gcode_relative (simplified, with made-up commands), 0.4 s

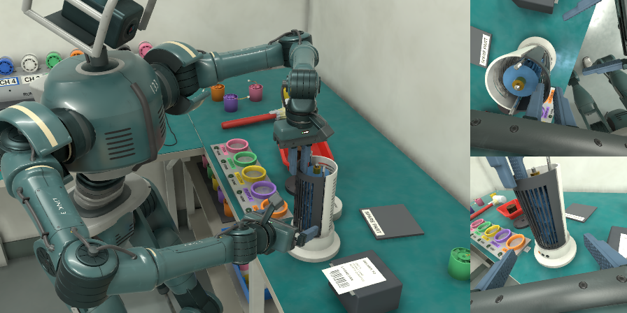R 435 125 149, 0 93 -36, 100 0 0, 110. L 406 210 237, -1 1 -100, -62 -78 0, 17. Base. Camera 867 -685 871, -50 70 -52, 82 57 -2

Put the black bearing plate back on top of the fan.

T2 G91 G1 X-0.4 Y2.1 Z28.5 A0.0 B0.0 C-0.5 S16.6
